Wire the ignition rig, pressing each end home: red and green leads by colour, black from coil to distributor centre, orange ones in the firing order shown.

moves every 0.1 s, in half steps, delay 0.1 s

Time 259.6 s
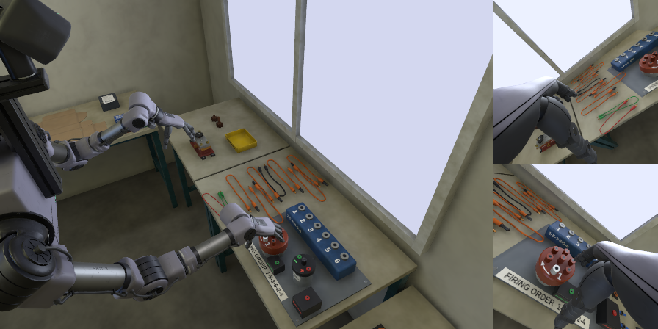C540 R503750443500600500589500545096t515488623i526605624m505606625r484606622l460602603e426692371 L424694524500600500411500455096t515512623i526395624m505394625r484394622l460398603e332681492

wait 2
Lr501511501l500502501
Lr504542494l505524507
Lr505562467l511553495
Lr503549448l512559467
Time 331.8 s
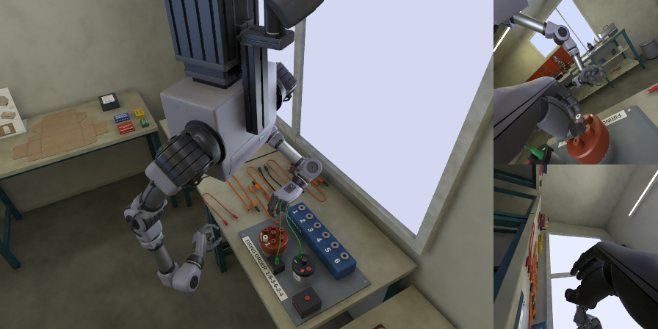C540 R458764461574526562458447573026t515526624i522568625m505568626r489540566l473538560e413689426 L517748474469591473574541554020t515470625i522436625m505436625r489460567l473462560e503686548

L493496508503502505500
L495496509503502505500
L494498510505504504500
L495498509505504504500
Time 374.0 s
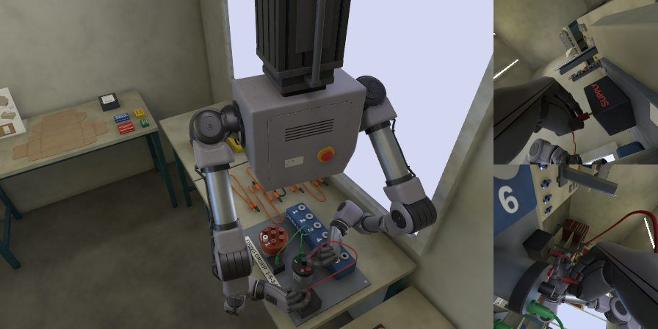C540 R544751419408533479522499402006t515536624i521558626m505554625r488543556l472540551e606678404 L537767397594508534465510593006t514464625i521443626m505443625r488457556l472460551e483688379

hold
L500500500
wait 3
Lt502483495
Lt502489496i500505497m500503498r500501503l500501502
Lt501498498i500499498m500498499r500501505l501502505
Lt501504499i501495499m500495500r500503507l500501506
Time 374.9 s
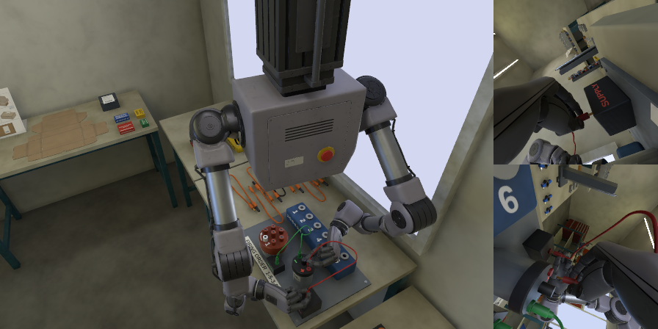C540 R544751419408533479522499402006t515536624i521558626m505554625r488543556l472540551e606678404 L537767397594508534465510593006t514464625i521443626m505443625r488458557l472460552e483688379

Lt501505499i500495500m500495500r500502507l500501505
Li500496500r500501505l500501504
Lm500499500
hold
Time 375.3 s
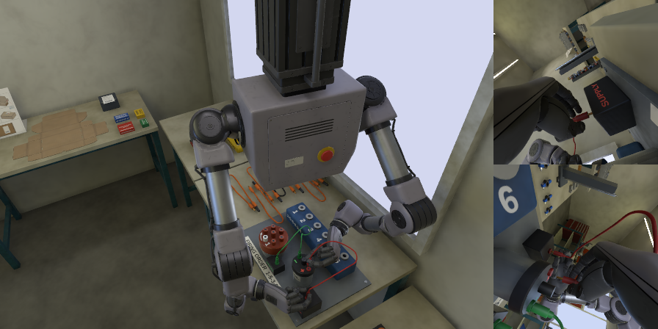C540 R544751419408533479522499402006t515536624i521558626m505554625r488543556l472540551e606678404 L537767397594508534465510593017t515469624i522437625m505437625r489460566l473462559e483688379

hold
L503502503t500499500i500501500
L505502504m500502500
Lt500496500i500504500m500505500
hold
Lt500496500i500504500m500505500
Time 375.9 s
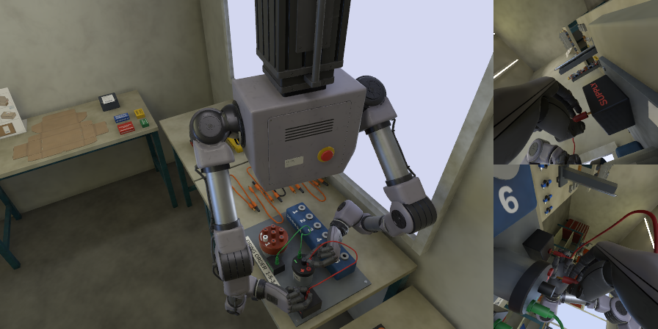C540 R544751419408533479522499402006t515536624i521558626m505554625r488543556l472540551e606678404 L538767397594508534465510593014t515468624i522439625m505440625r489460566l473462560e484688379

Lt500501500i500504500m500501500
Li500504500
Lt500498500i500500499m500502499
Lt501490498i500502499m500505498r500500499l500500499
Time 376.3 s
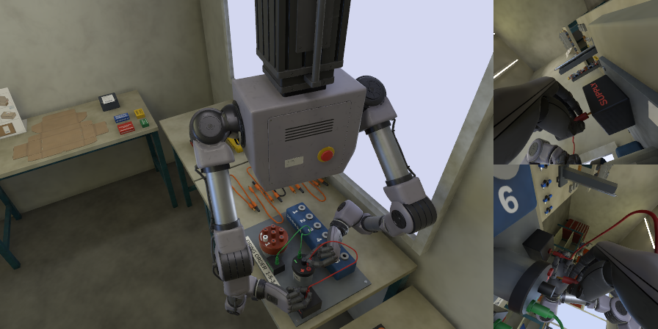C540 R544751419408533479522499402006t515536624i521558626m505554625r488543556l472540551e606678404 L538767397594508534465510593010t515467624i521443625m505442626r489460566l473462560e484688379

Lt501485495i500504498m500507497r500500497l500500497
Lt501487496
Li500505498m500507497r500500497l500500497
Lr500500497l500500498
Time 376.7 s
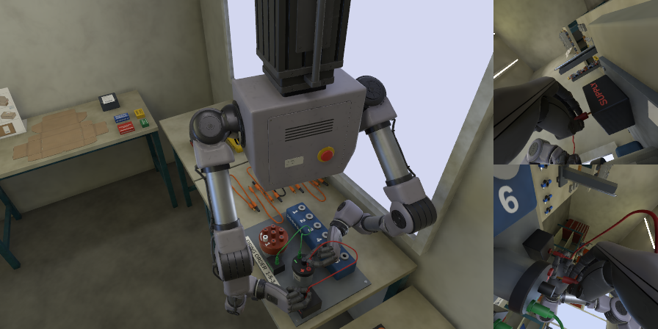C540 R544751419408533479522499402006t515536624i521558626m505554625r488543556l472540551e606678404 L538767397594508534465510593007t515464624i521443625m505443625r489460563l473462557e484688379

Lt502488496l500500498
Lt502487496i500505499m500507497r500500497l500500498
Ll500499498
Lr500499497l500499498
Li500506498m500508497l500499498
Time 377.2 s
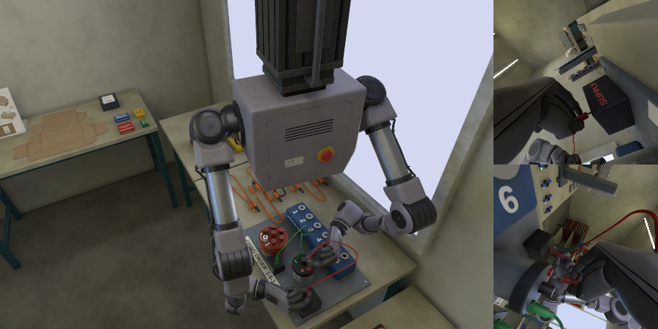C540 R544751419408533479522499402006t515536624i521558626m505554625r488543556l472540551e606678404 L538767397594508534465510593006t515464624i521443625m505443625r489460559l473462554e484688379

L500502500t502482494i499508497m500510496r500499499
L500506500t504473488i499513494m500514492r500498499l500499499
L500510500t504471487i499514494m500515492
L500510500t505469485i499514494m500516491l500499499
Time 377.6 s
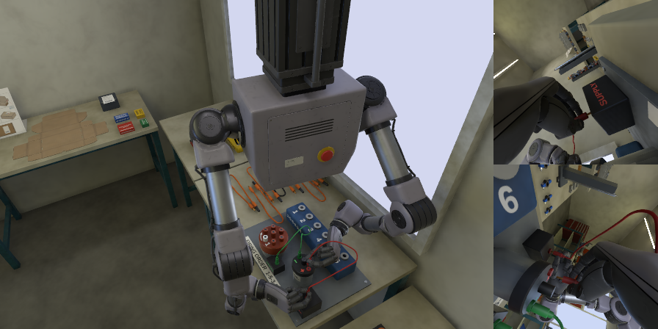C540 R544751419408533479522499402006t515536624i521558626m505554625r488543556l472540551e606678404 L538767397594508534465510593005t514464624i521444625m505444625r488459557l472461552e484688380

L500510500i499514494
L500508500
L500508500t506470485
L500510503500500503500
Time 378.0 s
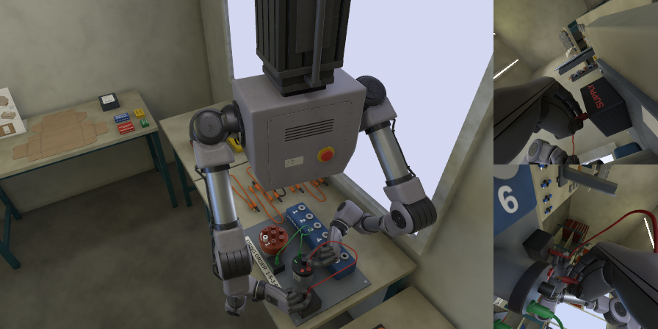C540 R544751419408533479522499402006t515536624i521558626m505554625r488543556l472540551e606678404 L538768397594508534465511593004t513463624i521444625m505444625r488457556l472460551e483689381

L500512503
hold
L500510503t507470486m500518490
L500510503t506470485m500517491
